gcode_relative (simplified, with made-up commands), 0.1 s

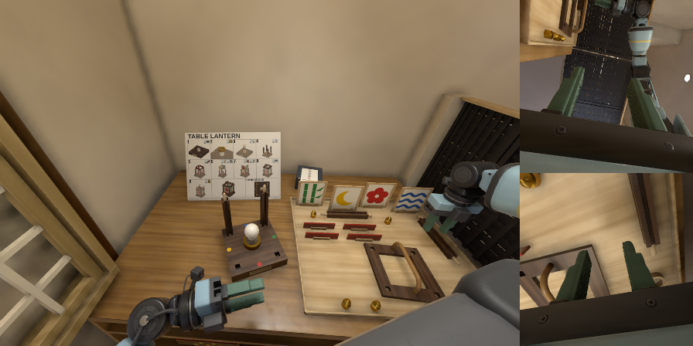R 329 -692 951, -2 1 -100, -45 -89 0, 38. L 294 -81 1007, -7 -100 1, 0 1 100, 52. Base. Camera 106 -26 1453, 78 -25 -57, -30 -95 0

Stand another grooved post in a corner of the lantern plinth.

T1 G91 G1 X-7.8 Y-16.4 Z-4.9 A0.1 B0.0 C1.9 S38.4
